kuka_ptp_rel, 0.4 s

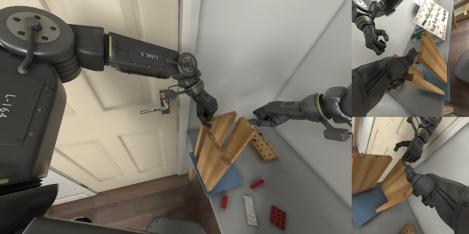R joints 95 82 -81 130 100 -62 -1, 406 -231 1088, 4 2 -100, 64 76 4, 0, tips 62 72 57, 17 35 53, 4 50 70, -8 32 49, -17 32 46. L joints 118 16 -121 91 -25 49 111, 445 -55 1052, 1 -2 -100, 37 93 -1, 0, tips 61 -72 58, 17 -35 54, 4 -32 52, -8 -31 49, -18 -31 46. Torso joints 729. Base. Camera 128 8 1400, 68 8 -73, 12 -99 0

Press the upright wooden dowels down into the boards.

R: PTP_REL {A1 0.10, A2 0.41, A3 0.10, A4 0.30, A5 0.19, A6 -0.02, A7 -0.10}
L: PTP_REL {A1 1.35, A2 0.60, A3 1.20, A4 0.33, A5 0.68, A6 0.24, A7 0.50}
L: SET_middle({middle_x -0.1, middle_y -1.6, middle_z 1.2})
